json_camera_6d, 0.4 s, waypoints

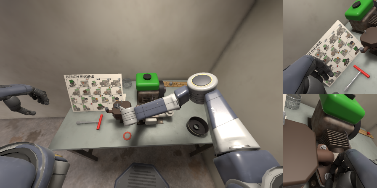R -17 155 633, -6 66 75, 51 -62 59, 5, tips 17 32 106, 18 61 107, 6 43 73, -10 40 65, -21 39 59. L -412 52 378, 0 68 73, -25 71 -66, 35, tips 15 -22 124, 21 -72 126, 4 -72 125, -13 -73 121, -28 -74 110. Base. Head 5 47. Camera 675, 0 -68 -73
{"right": {"position": [-0.017, 0.155, 0.633], "rotation": [-0.858, -0.419, 0.296, 0.509, -0.625, 0.592], "gripper": 0.005, "thumb": [0.017, 0.032, 0.106], "index": [0.018, 0.061, 0.107], "middle": [0.006, 0.043, 0.073], "ring": [-0.010, 0.040, 0.065], "little": [-0.021, 0.039, 0.059]}, "left": {"position": [-0.412, 0.052, 0.378], "rotation": [0.969, 0.178, -0.173, -0.248, 0.710, -0.659], "gripper": 0.035, "thumb": [0.015, -0.022, 0.124], "index": [0.021, -0.072, 0.126], "middle": [0.004, -0.072, 0.125], "ring": [-0.013, -0.073, 0.121], "little": [-0.028, -0.074, 0.110]}, "base": [0.000, 0.000, 0.000], "head": [0.081, 0.821]}

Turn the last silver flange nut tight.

{"right": {"position": [-0.017, 0.155, 0.632], "rotation": [-0.802, -0.480, 0.357, 0.595, -0.584, 0.552], "gripper": 0.000, "thumb": [0.018, 0.040, 0.103], "index": [0.019, 0.053, 0.105], "middle": [0.006, 0.043, 0.068], "ring": [-0.009, 0.040, 0.060], "little": [-0.020, 0.040, 0.056]}, "left": {"position": [-0.412, 0.053, 0.378], "rotation": [0.969, 0.179, -0.172, -0.248, 0.710, -0.659], "gripper": 0.035, "thumb": [0.015, -0.021, 0.125], "index": [0.021, -0.072, 0.126], "middle": [0.004, -0.072, 0.125], "ring": [-0.013, -0.073, 0.121], "little": [-0.029, -0.074, 0.109]}, "base": [0.000, 0.000, 0.000], "head": [0.080, 0.821]}
